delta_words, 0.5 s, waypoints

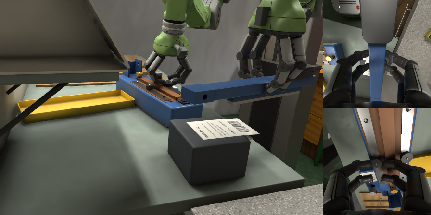R 24 217 795, -6 98 17, -94 0 -35, 20, tips 18 -18 130, 18 18 131, -18 18 130, -18 -18 130. L 203 132 518, 0 100 0, 52 0 -86, 29, tips 19 22 146, 18 -23 146, -18 -23 146, -18 22 146. Base. Camera 292, 2 35 94, 100 -5 0

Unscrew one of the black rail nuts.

R right 1 away 1 cw 7 close 17t500505497i500489495m500490495r500510495 L up 1 close 15t500468484i500547470m500545472r500455472 B500500500
